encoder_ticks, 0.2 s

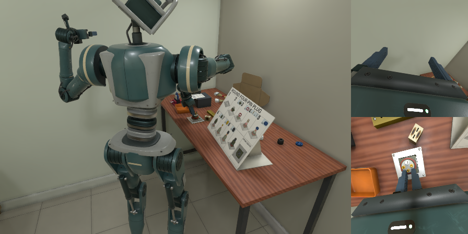R joints 84 21 -120 92 -114 71 136, 467 -137 57, 20 -26 -94, -81 -59 0, 12. L joints 18 49 61 142 -119 97 16, 327 457 560, 98 19 -7, 19 -98 2, 110. Torso joints 481. Base. Camera -773 -374 674, 86 25 -46, 26 -96 -3
2998,2285,685,3096,749,2859,3597,12,2258,2606,2738,3667,697,3151,2224,110,481,0,0,2048

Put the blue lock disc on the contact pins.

3009,2289,690,3107,757,2867,3595,12,2256,2603,2740,3668,697,3151,2222,110,482,0,0,2048
